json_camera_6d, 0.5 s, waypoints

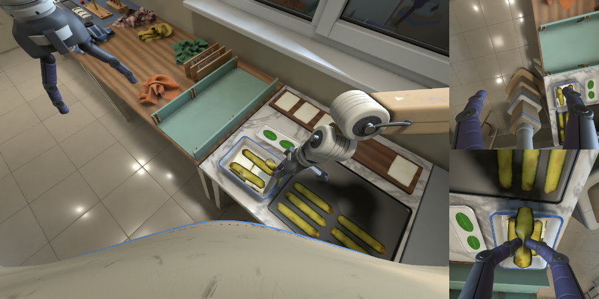R 179 68 587, -19 34 92, -63 67 -38, 3, tips 0 -11 145, 0 9 145. L -270 -124 378, 0 50 87, 79 -53 31, 126, tips 0 75 146, 0 -74 147. Base. Head 0 60. Camera 663, 0 -50 -87
{"right": {"position": [0.179, 0.068, 0.587], "rotation": [0.750, 0.655, -0.087, -0.633, 0.674, -0.382], "gripper": 0.003, "thumb": [0.000, -0.011, 0.145], "index": [0.000, 0.009, 0.145]}, "left": {"position": [-0.270, -0.124, 0.378], "rotation": [-0.614, -0.686, 0.391, 0.790, -0.531, 0.307], "gripper": 0.126, "thumb": [0.000, 0.075, 0.146], "index": [0.000, -0.074, 0.147]}, "base": [0.000, 0.000, 0.000], "head": [-0.001, 1.049]}

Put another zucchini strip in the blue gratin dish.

{"right": {"position": [0.124, 0.053, 0.648], "rotation": [0.751, 0.655, -0.089, -0.633, 0.673, -0.383], "gripper": 0.000, "thumb": [0.000, -0.007, 0.144], "index": [0.000, 0.005, 0.144]}, "left": {"position": [-0.270, -0.124, 0.378], "rotation": [-0.614, -0.686, 0.391, 0.790, -0.531, 0.307], "gripper": 0.126, "thumb": [0.000, 0.075, 0.146], "index": [0.000, -0.074, 0.147]}, "base": [0.000, 0.000, 0.000], "head": [-0.001, 1.047]}
